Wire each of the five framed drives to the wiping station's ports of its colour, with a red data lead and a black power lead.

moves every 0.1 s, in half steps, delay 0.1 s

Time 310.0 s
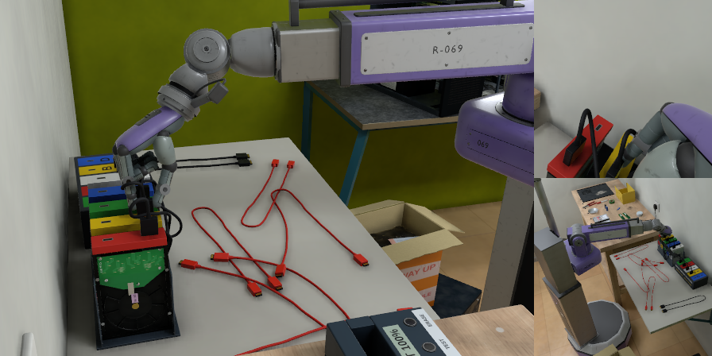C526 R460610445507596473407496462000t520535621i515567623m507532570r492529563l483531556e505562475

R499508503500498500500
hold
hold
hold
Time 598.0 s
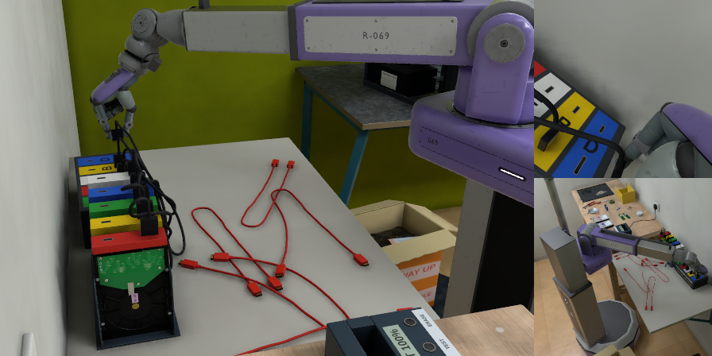C526 R425626551510599498405509471002t515532622i516564622m507533570r492529565l483531557e468571553

R507506477480500505500
R505508478482500504500
R506510480486500502500
R505510482490500502500
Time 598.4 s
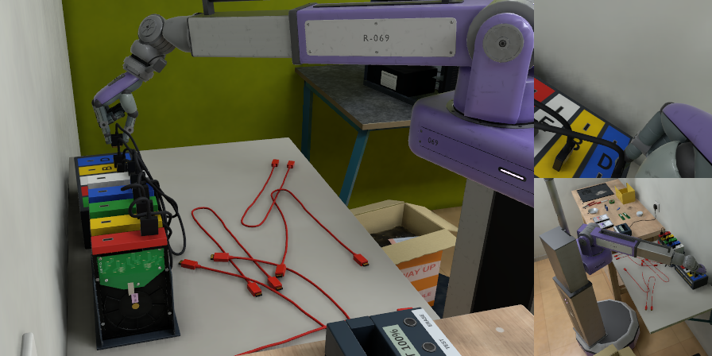C526 R426626547507599485405503470002t515532622i516564622m507533570r492529565l483531557e470574555

R503506488
hold
Rt507541476i508460481m500500499
R502498499
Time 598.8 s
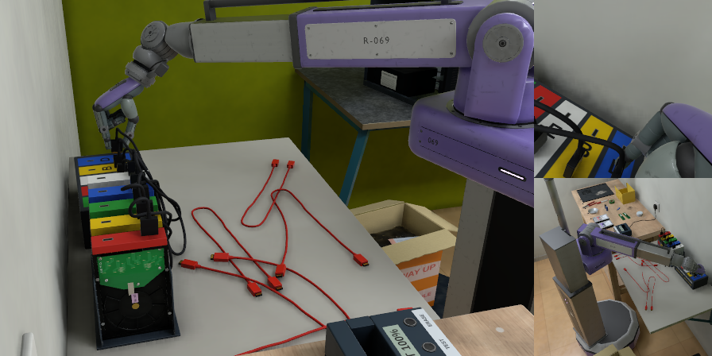C526 R426628544506598480405499470002t515532622i516564622m507533570r492529565l483531557e471576554

hold
R502500499497500499500
R503504501495500498500
R503508501492500497500
R503508501
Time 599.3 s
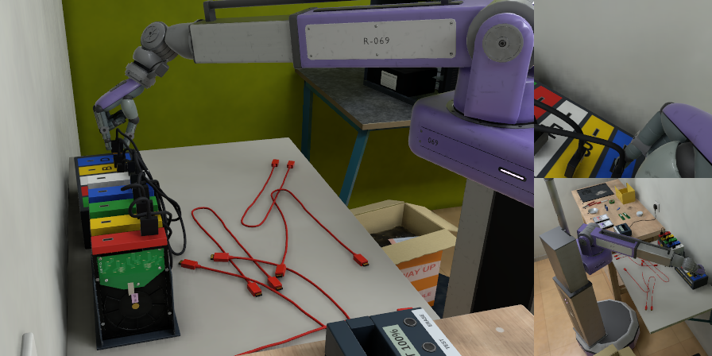C526 R426629544507597477405500470002t515532622i516564622m507533570r492529565l483531557e470577555

R500506500
R500506500
R500506500
hold
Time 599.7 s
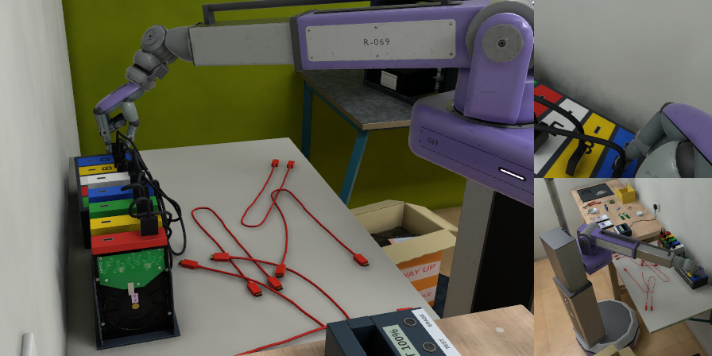C526 R426631544507597476405500470002t515532622i516564622m507533570r492529565l483531557e470579556

R502500499
hold
hold
Rt507535481i507465485
